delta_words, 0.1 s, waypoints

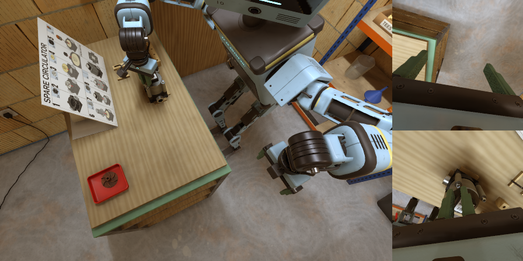R -184 668 520, 0 100 0, -93 0 36, 14. L 247 606 136, 0 100 0, 46 0 -89, 110. Base. Camera 838, 2 91 41, 100 -3 0

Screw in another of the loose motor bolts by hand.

R right 13 up 6 away 6 ccw 41 L left 1 tipaway 0 B500500501
